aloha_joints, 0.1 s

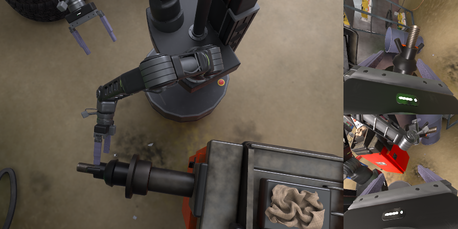R joints -5 2 -7 119 36 69 89, 398 -61 925, -6 80 -59, 95 -14 -29, 110. L joints -13 40 -5 114 73 -68 53, 607 308 774, 55 72 -42, -25 -34 -91, 110. Torso joints 383. Camera 376 475 1831, -10 -17 -98, -88 47 1
[-0.229, 0.694, -0.096, 1.983, 1.270, -1.195, 0.934, 1.00, -0.081, 0.029, -0.128, 2.077, 0.627, 1.211, 1.547, 1.00, 0.383]

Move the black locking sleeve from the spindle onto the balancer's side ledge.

[-0.232, 0.681, -0.095, 1.986, 1.275, -1.194, 0.923, 1.00, -0.044, 0.022, -0.086, 2.068, 0.623, 1.220, 1.562, 1.00, 0.358]
